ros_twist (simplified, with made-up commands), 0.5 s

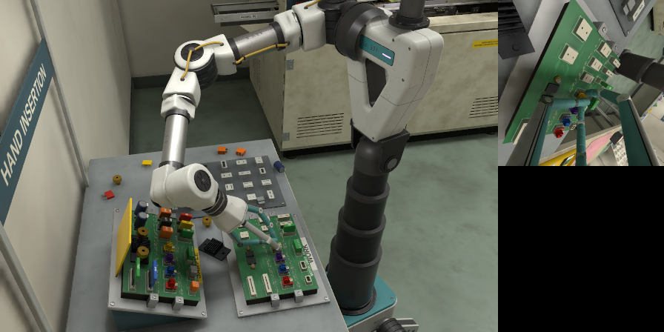R 365 81 47, -61 15 -78, -76 20 63, 18, tips 0 14 190, 14 8 201, -14 8 201. Base. Camera 757 748 892, -35 -71 -61, -89 45 -1

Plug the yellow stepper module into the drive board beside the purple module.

twist: {linear: {x: 0.001, y: 0.000, z: -0.016}, angular: {x: 0.00, y: 0.00, z: 0.00}}
gripper: {position: 0.003}
thumb: {thumb_x: 0.000, thumb_y: -0.013, thumb_z: 0.005}
index: {index_x: 0.000, index_y: 0.000, index_z: 0.000}
middle: {middle_x: 0.000, middle_y: 0.000, middle_z: 0.000}
cmd_vel: {linear: {x: 0.000, y: 0.000}, angular: {z: 0.000}}
